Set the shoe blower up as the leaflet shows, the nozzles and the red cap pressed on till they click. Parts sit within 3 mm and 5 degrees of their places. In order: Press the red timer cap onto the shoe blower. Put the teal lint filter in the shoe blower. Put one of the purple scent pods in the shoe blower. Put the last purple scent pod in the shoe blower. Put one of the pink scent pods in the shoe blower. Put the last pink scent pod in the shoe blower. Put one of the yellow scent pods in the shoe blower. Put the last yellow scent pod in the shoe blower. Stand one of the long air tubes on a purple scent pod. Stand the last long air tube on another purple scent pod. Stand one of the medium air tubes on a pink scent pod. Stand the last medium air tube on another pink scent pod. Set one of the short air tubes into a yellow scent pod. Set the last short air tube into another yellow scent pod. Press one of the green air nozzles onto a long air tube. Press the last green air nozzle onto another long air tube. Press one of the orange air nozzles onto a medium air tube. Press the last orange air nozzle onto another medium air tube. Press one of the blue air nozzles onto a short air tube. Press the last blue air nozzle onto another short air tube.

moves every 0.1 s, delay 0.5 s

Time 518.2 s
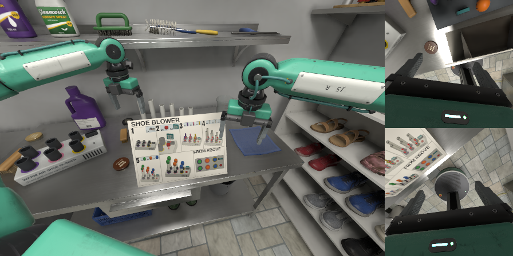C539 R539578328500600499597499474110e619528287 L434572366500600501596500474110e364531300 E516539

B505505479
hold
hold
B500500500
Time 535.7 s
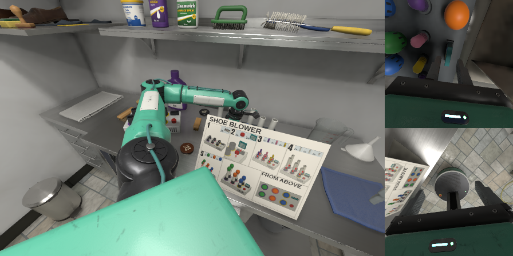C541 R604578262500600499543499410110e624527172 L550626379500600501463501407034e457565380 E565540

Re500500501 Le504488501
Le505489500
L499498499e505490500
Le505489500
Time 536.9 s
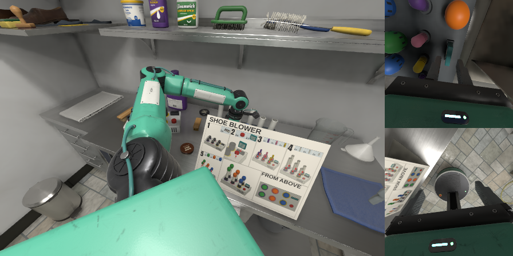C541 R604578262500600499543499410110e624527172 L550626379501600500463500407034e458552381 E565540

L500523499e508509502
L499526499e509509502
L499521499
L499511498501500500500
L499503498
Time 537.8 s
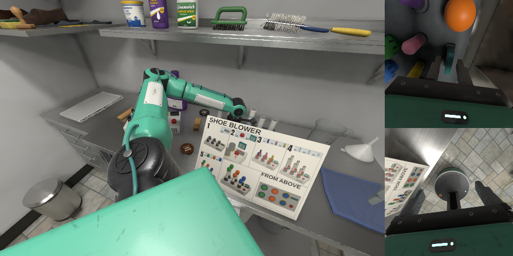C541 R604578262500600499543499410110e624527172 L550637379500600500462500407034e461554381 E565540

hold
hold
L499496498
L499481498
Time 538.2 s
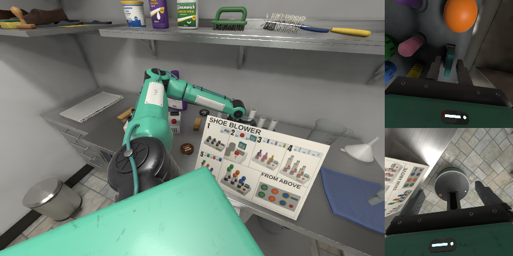C541 R604579262500600499543499410110e624527172 L550638379500600501462501407034e461554381 E565540

L498465500
L490455506501497499500
L480454513501495499500
L469462521501494499500
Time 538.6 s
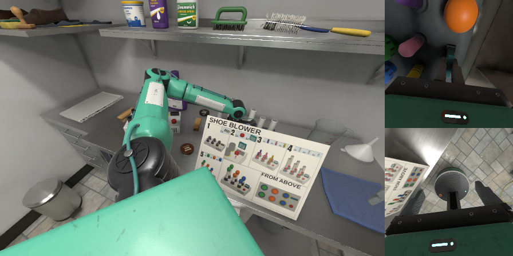C541 R604579262500600499543499410110e624527172 L550638379500600501462501407011e461554381 E565540

L461472527502494499500
L456481530502493499500
L454485531502493499500e463519485
L454488531502494499500e466522483
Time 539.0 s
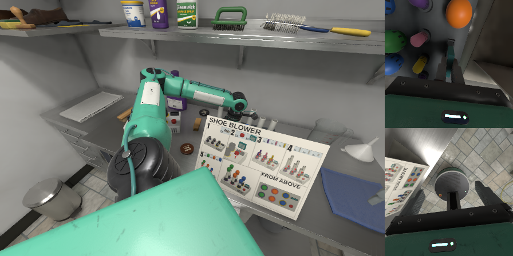C541 R604579262500600499543499410110e624527172 L548626380501600501464502407011e456554380 E565540

L454489531502494499500e470521484
L455489532503494499500e473519484
L454489532503494499500e478517485
L454489531502494499500e481515486
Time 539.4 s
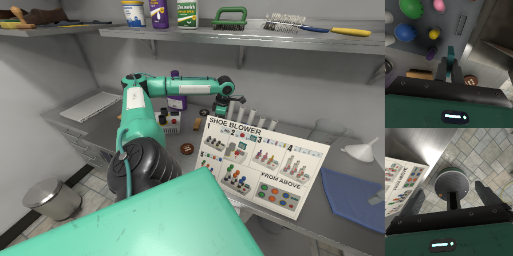C541 R604578262500600499543499410110e625527172 L533613391503600503473504404011e439559375 E565540

L454489531502493499500e485512488
L454489532502493500500e487511489
L454489532503494499500
L454490532503494499500
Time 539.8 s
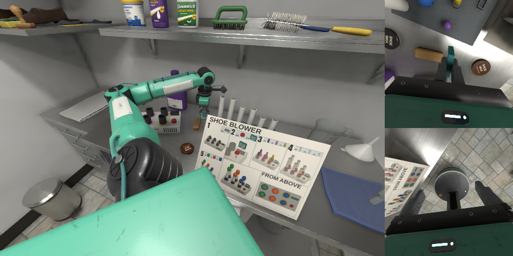C541 R604578262500600499543499410110e625527172 L513608405504600506482507402011e425567368 E565540

L455492531502494499500
L459496528502494500500e496504496
L467501522503494500500e497504497
L480513514502496500500e497505496
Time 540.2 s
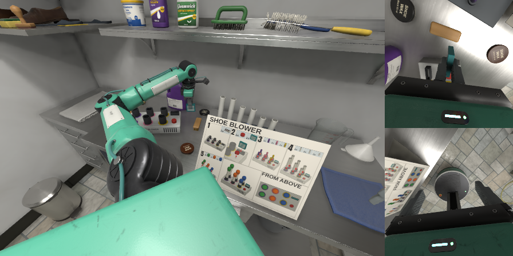C541 R604578262500600499543499410110e625527172 L493604419505599509492509401011e417574362 E565540

L491525505
L497530500
L500526499
L500515499
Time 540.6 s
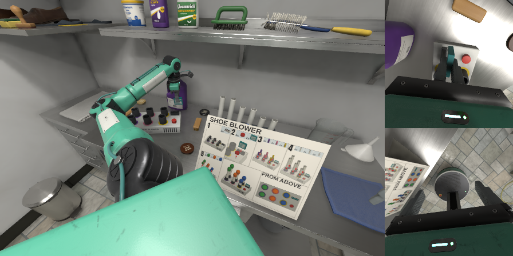C541 R604578262500600499543499410110e625527172 L472602434506599512502512401011e413577358 E565540

hold
hold
hold
L499504498
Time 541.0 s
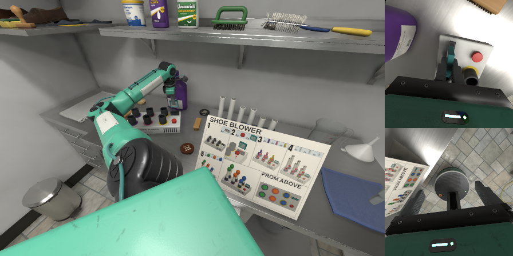C541 R604578262500600499543499410110e625527172 L468611436506599513505513401011e412578356 E565540

L499509499
L499510499
L499507499e501504500
hold
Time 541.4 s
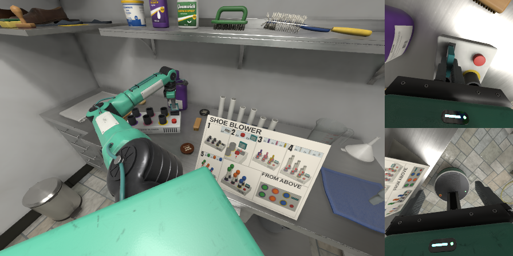C541 R604578262500600499543499410110e625527172 L468615436506599513505513401011e411578355 E565540

L499500498500500499500
L497500496
L495501495499500500500
L496502497495500502500
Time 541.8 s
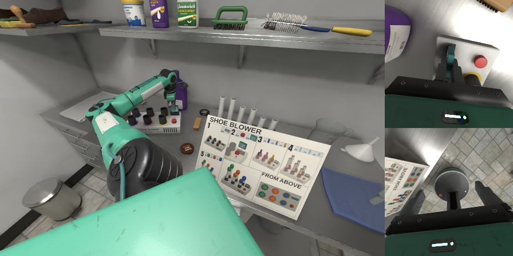C541 R604578262500600499543499410110e625527172 L468619436506599513504513401011e411579355 E565540

L499502498491500504500
L500506500491500505500
L501509500492500505500
hold
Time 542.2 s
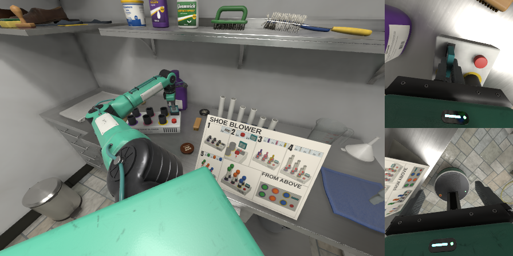C541 R604578262500600499543499410110e625527172 L468619436506599514504513401011e410580354 E565540

L499503499498500501500
hold
hold
L499506498
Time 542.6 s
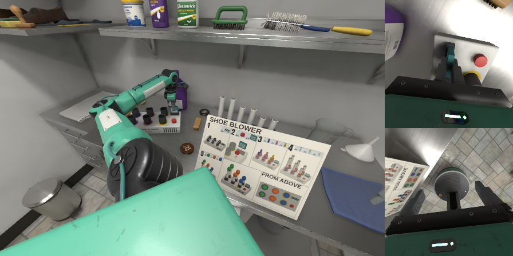C541 R604578262500600499543499410110e625527172 L468622437501600502504502400011e415575359 E565540

L499510498
L499511499
L499509499
hold
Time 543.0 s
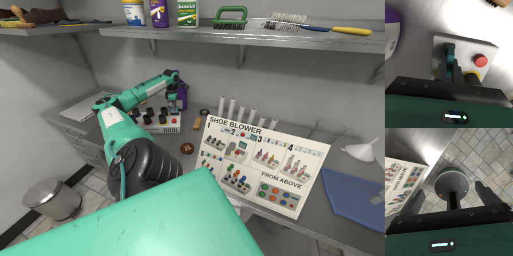C541 R604578262500600499543499410110e625527172 L468622437500600501504501400011e415575360 E565540

L499505498
hold
hold
L499502498
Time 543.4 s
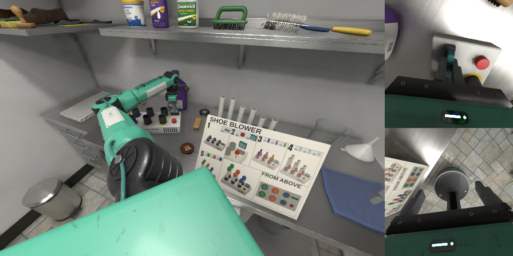C541 R604578262500600499543499410110e625527172 L468625437500600501504501400011e415575360 E565540

L499499498499500500513
hold
L500498499
L500497498
L500495498
L500488498
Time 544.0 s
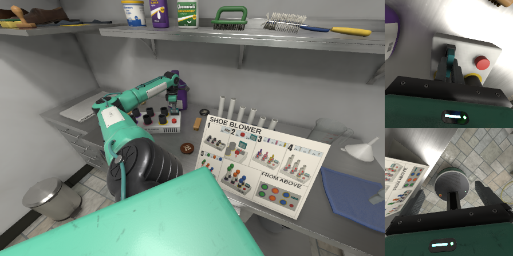C541 R604578263500600499543499410110e625527173 L468625437500600501504501400011e416575361 E565540

L500478499e503500502
L500467499e504498503
L500461499500500500520e505496504
L500461498e507496506
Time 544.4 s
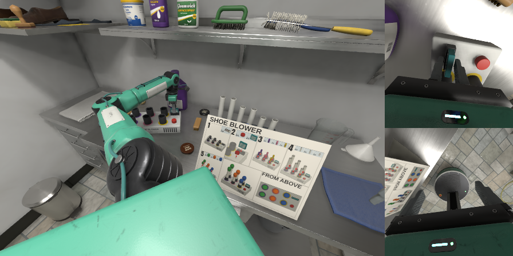C541 R604578262500600499543499410110e625527172 L468625437500600500504500400024e416574360 E565540

L501464498500498500500
L506471496500492500500
L513479492500486500500
L523490486500483500500
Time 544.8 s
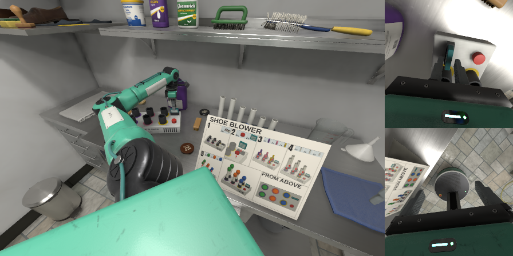C541 R604578262500600499543499410110e625527172 L468617437500600500504500400024e416574360 E565540

L531499482500482500500
L534505481500482500500
L535508481500482500500
L534511481500482500500
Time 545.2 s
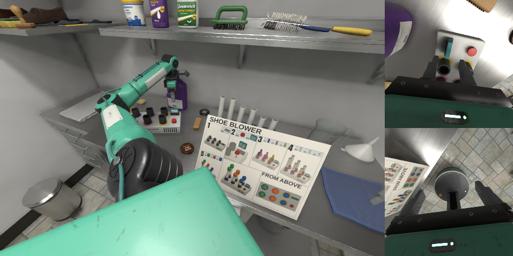C541 R604578262500600499543499410110e625527172 L469602436500600500509500400044e419573363 E565540

L534512481500481500500e510495507
L534513481500481499500e512496508
L534513481500482499500
L533512481500482499500
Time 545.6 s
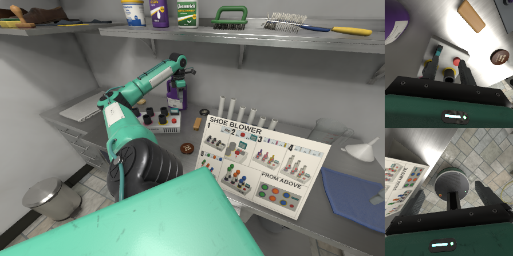C541 R604578262500600499543499410110e625527172 L481601430500600500535500406044e421571364 E565540

L533512481500482500500
L533513481500482500500
L533513482500482499500
L533513481500482499500
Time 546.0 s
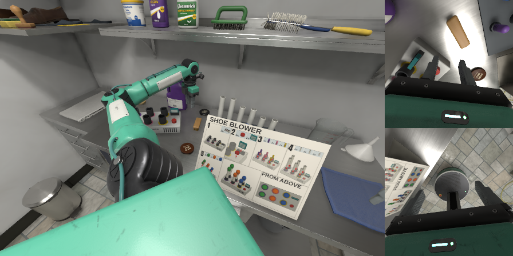C541 R604578262500600499543499410110e625527172 L496606423500600501559501419044e424569367 E565540

L533512482500482500500
L530511483500481500500
L527509485500481499500
L521507488500482499500
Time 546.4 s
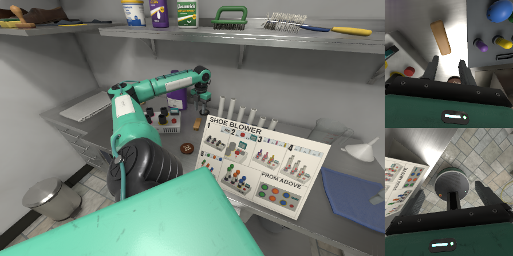C541 R604578262500600499543499410110e625527172 L511612416499600501578501438044e430564371 E565540

L514505490500484499500
L507502494500489499500
hold
hold
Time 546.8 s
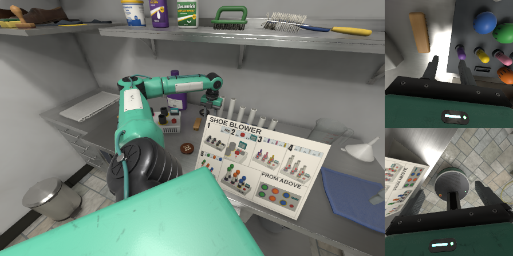C541 R604578262500600499543499410110e625527172 L525618409499600501592501461044e439559375 E565540

hold
L499510498
L498520498
L498523498
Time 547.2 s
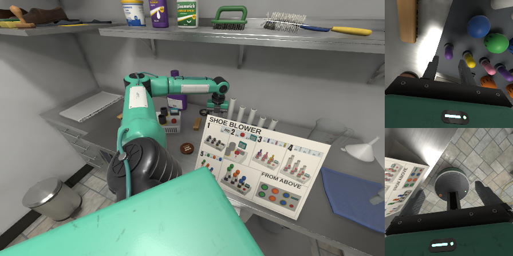C541 R604578262500600499543499410110e624527172 L532621405500600501599500483044e443557377 E565540

L499519498
L500510498
hold
hold
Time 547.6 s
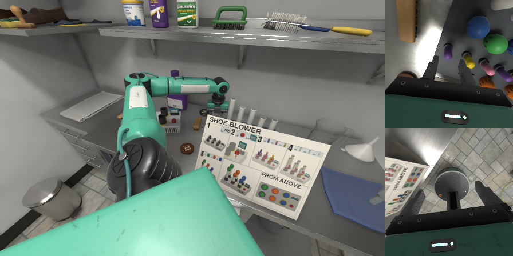C541 R604578262500600499543499410110e625527172 L532623405501600501599500483044e444557377 E565540

hold
L499499499500500500460
L499499499500500500460
L499499499500500500469
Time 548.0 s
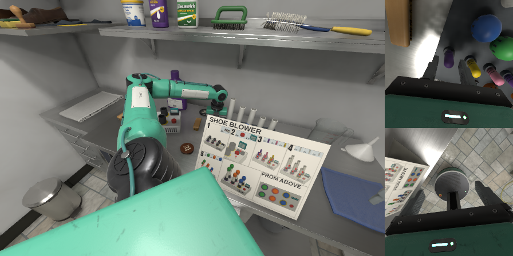C541 R604578262500600499543499410110e624527172 L532631405500600501599500483044e445558377 E565540

hold
L499489499
L500473499
L495459500
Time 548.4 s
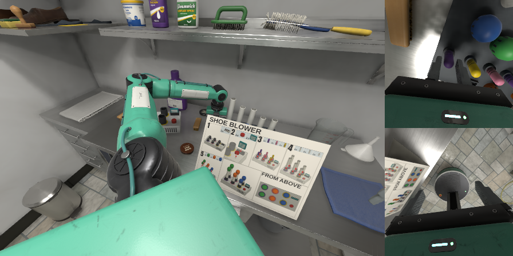C541 R604578262500600499543499410110e625527172 L532631405501600501599500483022e445558377 E565540

L484453502500499501500
L470458505500498501500
L457469509500498500500
L448480511500498500500
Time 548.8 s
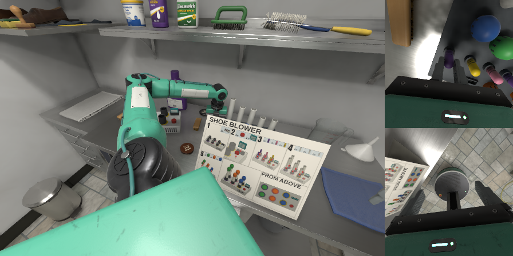C541 R604578262500600499543499410110e624527172 L532628405500600500599500483020e444558377 E565540

L445486512500497500500e469523482
L445490512
L445493512501498501500
L444494512501498501500
